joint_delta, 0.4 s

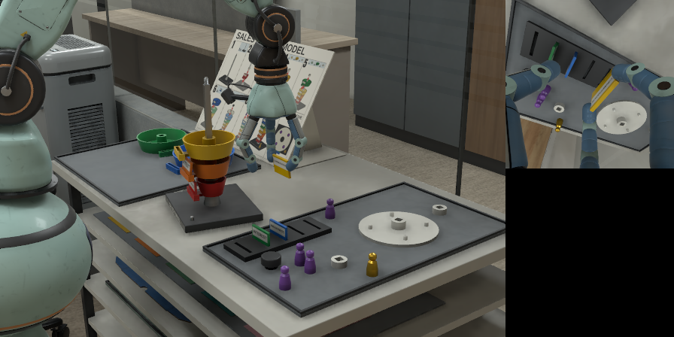R joints 16 20 115 3 37 -17, 406 -120 928, 0 -1 -100, 100 -1 0, 59, tips 0 -43 146, 30 18 148, -31 17 148. Torso joints 275. Base. Camera -327 -1188 1389, 51 79 -34, 83 -55 -3

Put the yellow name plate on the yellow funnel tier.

R444332586485595596485t500500500i482498496m517499496 B500500500
